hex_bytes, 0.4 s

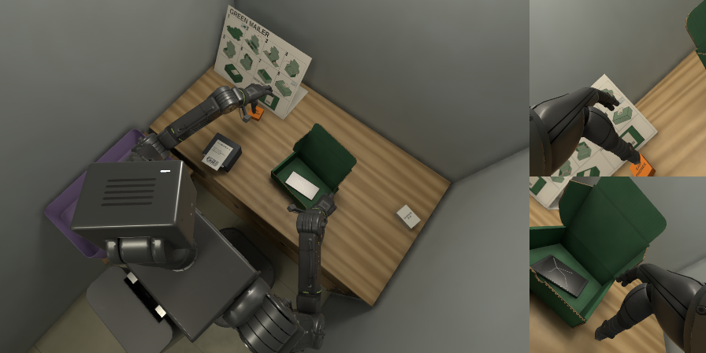R 205 1056 239, 6 100 6, 65 -9 75, 79, tips 13 -7 104, 20 85 105, 5 86 105, -8 34 55, -18 33 50. L -2 972 612, 24 96 14, -70 28 -66, 79, tips 12 7 104, 20 -85 105, 5 -85 106, -8 -33 56, -18 -33 50. Base. Camera 1223, 1 95 32, 100 -1 0

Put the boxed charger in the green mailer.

3C993171075A7F18BA0388008008008008008008008008008008008008008008005356FF93B6DB6D54F405E800800800800800800800800800800800800800800800800800800
